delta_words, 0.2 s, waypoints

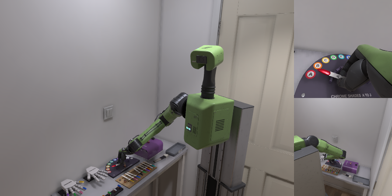R -165 848 1354, -25 96 -8, -48 -5 87, 0, tips 15 35 124, 16 58 125, 7 44 72, -10 41 63. Base. Camera 902, 1 26 96, 100 -3 0

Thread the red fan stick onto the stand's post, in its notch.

R down 3 close 1t501501500i500497500m500500500r500500501 B500500500
